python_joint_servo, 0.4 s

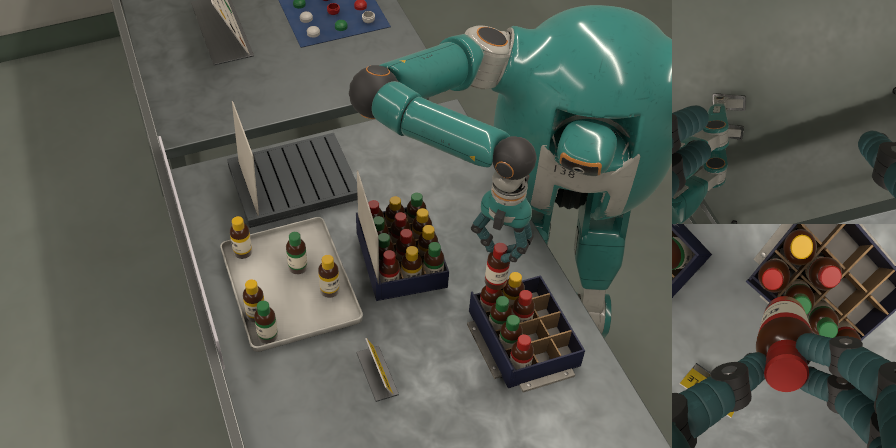R joints 105 64 -77 106 108 -92 -8, 427 -164 263, 0 -1 -100, 29 96 -1, 15, tips 0 -17 145, 12 15 146, -12 15 147. L joints 83 119 -65 113 -67 94 21, 296 483 287, -1 0 -100, 100 9 -1, 90, tips 0 54 146, 12 -53 147, -12 -53 147. Torso joints 484. Base. Camera 1572 -209 1619, -64 -15 -75, -18 98 -4
right.servo_j([1.840, 1.111, -1.340, 1.843, 1.885, -1.605, -0.142])
right.gripper.move(0.015)
right.move_thumb(0.000, -0.017, 0.145)
right.move_index(0.012, 0.015, 0.146)
right.move_middle(-0.012, 0.015, 0.147)
left.servo_j([1.442, 2.072, -1.137, 1.964, -1.163, 1.646, 0.373])
left.gripper.move(0.090)
left.move_thumb(0.000, 0.054, 0.146)
left.move_index(0.012, -0.053, 0.147)
left.move_middle(-0.012, -0.053, 0.147)
torso.move(0.484)
base.move(0.000, 0.000, 0.000)

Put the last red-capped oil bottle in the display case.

right.servo_j([1.836, 0.867, -1.403, 1.700, 1.818, -1.520, -0.065])
right.gripper.move(0.000)
right.move_thumb(0.000, -0.002, 0.139)
right.move_index(0.012, 0.005, 0.142)
right.move_middle(-0.012, 0.000, 0.141)
left.servo_j([1.443, 2.074, -1.136, 1.965, -1.161, 1.646, 0.374])
